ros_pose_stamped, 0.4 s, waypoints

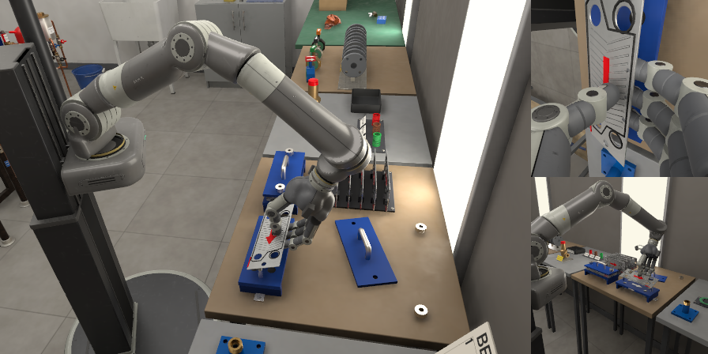R 490 -351 955, -46 20 -87, 80 -34 -50, 2, tips 0 -12 175, 30 13 179, 0 13 179, -30 13 179. Base. Camera 329 -1085 1647, 14 81 -58, 98 -21 -5
pose: {position: {x: 0.4896, y: -0.3506, z: 0.9547}, orientation: {x: -0.807, y: -0.531, z: 0.142, w: 0.217}}
gripper: {position: 0.0019}
thumb: {thumb_x: 0.0000, thumb_y: -0.0120, thumb_z: 0.1747}
index: {index_x: 0.0303, index_y: 0.0133, index_z: 0.1788}
middle: {middle_x: 0.0000, middle_y: 0.0132, middle_z: 0.1788}
ring: {ring_x: -0.0303, ring_y: 0.0131, ring_z: 0.1786}
base: {forward: 0.0000, left: 0.0000, turn_left: 0.000}

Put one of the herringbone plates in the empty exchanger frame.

pose: {position: {x: 0.4830, y: -0.3486, z: 0.9472}, orientation: {x: -0.804, y: -0.537, z: 0.143, w: 0.214}}
gripper: {position: 0.0000}
thumb: {thumb_x: 0.0000, thumb_y: -0.0072, thumb_z: 0.1736}
index: {index_x: 0.0303, index_y: 0.0081, index_z: 0.1764}
middle: {middle_x: 0.0000, middle_y: 0.0077, middle_z: 0.1764}
ring: {ring_x: -0.0303, ring_y: 0.0064, ring_z: 0.1754}
